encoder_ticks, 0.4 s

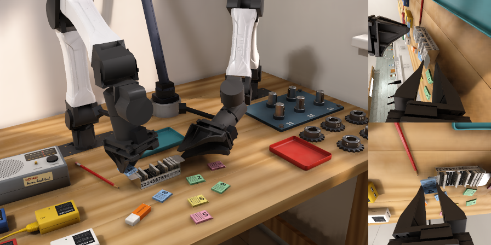R joints 0 2 116 56 84 -12, 315 -289 857, 10 11 -99, -23 97 9, 27. L joints 48 27 128 -39 66 78, 305 -128 836, 25 -87 -41, -11 40 -91, 24. Camera 1063 -596 1347, -76 48 -44, 54 84 -3
2050,2073,3373,2683,2999,1908,27,2589,2360,3509,1606,2801,2934,24

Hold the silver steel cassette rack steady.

2050,2073,3373,2683,2999,1908,24,2597,2392,3475,1604,2809,2941,21
